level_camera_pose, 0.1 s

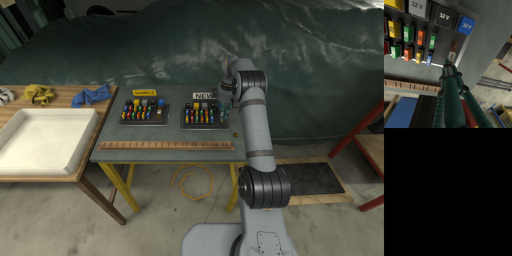R 165 693 686, 0 100 -1, 50 0 87, 14. Base. Head 0 49. Camera 755, 0 75 66, 100 0 0
R541673421500600499550500587014 B500500500 E500500

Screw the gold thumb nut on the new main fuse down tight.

R541675421500600498587501548014
